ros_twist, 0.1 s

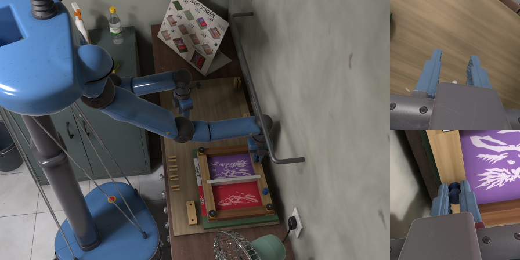R 628 -405 73, 0 0 -100, -92 39 0, 16. L 455 -78 124, -1 0 -100, 6 100 0, 38. Base. Camera -119 -1191 1547, 31 55 -77, 87 -50 0

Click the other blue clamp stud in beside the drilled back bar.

right_twist: {linear: {x: 0.000, y: 0.000, z: 0.000}, angular: {x: 0.00, y: 0.00, z: 0.00}}
right_gripper: {position: 0.034}
left_twist: {linear: {x: 0.000, y: 0.000, z: 0.000}, angular: {x: 0.00, y: 0.00, z: 0.00}}
left_gripper: {position: 0.038}
cmd_vel: {linear: {x: 0.000, y: 0.000}, angular: {z: 0.00}}
